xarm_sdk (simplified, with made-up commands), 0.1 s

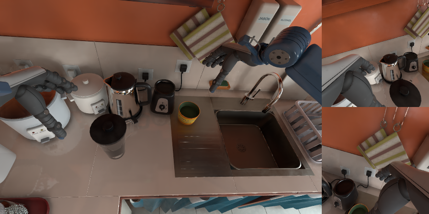R 892 -1 291, 3 40 -92, 100 -6 1, 136, tips 21 -16 175, 30 148 177, 6 149 178, -18 150 173, -40 147 146. L 678 499 316, 8 -36 -93, -99 -11 -5, 136, tips 21 15 175, 30 -148 177, 6 -149 178, -18 -150 173, -40 -147 146. Camera 383 261 718, 61 -9 -79, -3 -100 9
right.set_servo_cartesian([892.1, -1.5, 291.4, 179.3, -23.4, 86.9])
right.set_gripper_position(850)
right.move_thumb(21.3, -15.5, 175.3)
right.move_index(29.9, 148.5, 177.0)
right.move_middle(5.7, 149.2, 177.9)
right.move_ring(-17.8, 149.7, 172.7)
right.move_little(-39.8, 147.0, 145.9)
left.set_servo_cartesian([677.7, 498.9, 315.8, -177.2, -21.5, -84.5])
left.set_gripper_position(850)
left.move_thumb(21.3, 15.4, 175.3)
left.move_index(29.9, -148.5, 177.0)
left.move_middle(5.7, -149.0, 177.9)
left.move_ring(-17.8, -149.9, 172.6)
left.move_little(-39.9, -147.0, 145.9)

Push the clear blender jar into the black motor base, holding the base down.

right.set_servo_cartesian([904.9, 7.8, 263.1, 178.1, -32.8, 85.4])
right.move_thumb(21.2, -15.5, 175.3)
right.move_index(29.9, 148.4, 177.0)
right.move_middle(5.6, 149.1, 178.0)
left.set_servo_cartesian([672.2, 493.7, 285.3, -177.4, -29.2, -82.0])
